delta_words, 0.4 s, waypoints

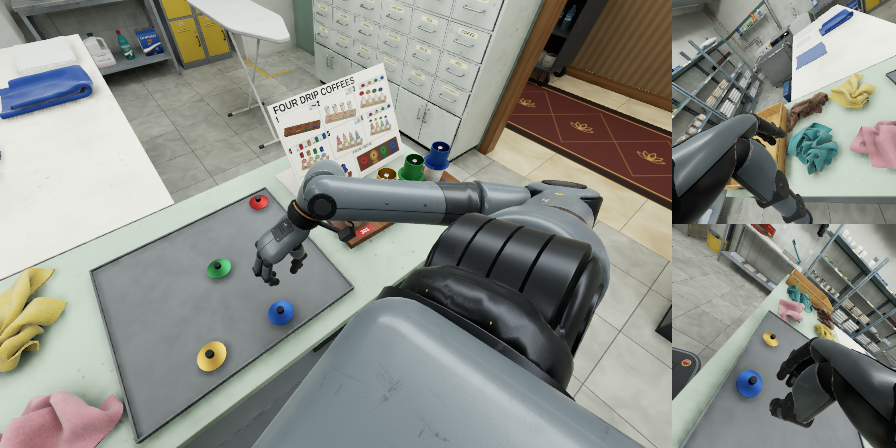R -109 543 316, -4 100 -1, -88 -4 -48, 27, tips 17 25 123, 26 69 124, 6 69 124, -13 40 67. L -586 296 -209, 0 100 0, 89 0 -46, 96, tips 17 13 122, 29 -106 123, 6 -107 125, -18 -107 121. Base. Head -52 50. Camera 660, 0 77 64, 100 0 0

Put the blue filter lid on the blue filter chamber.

R left 16 down 46 near 44 ccw 8 close 1t500499500i500499500m500500500r500500500 L right 0 B500500500
